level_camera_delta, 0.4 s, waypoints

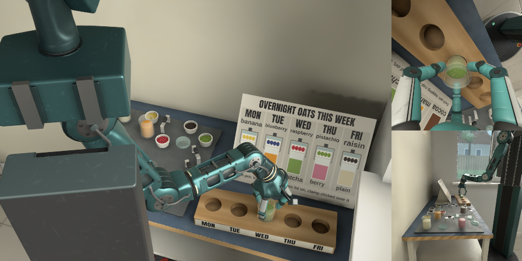R 192 1128 823, 0 100 0, -100 0 -9, 50, tips 0 -34 152, 28 16 152, -28 16 152. Base. Camera 2012, -2 70 72, 100 2 0

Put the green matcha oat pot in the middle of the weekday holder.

R495480505500500500513t500493500i506503500m494503500 B500500500
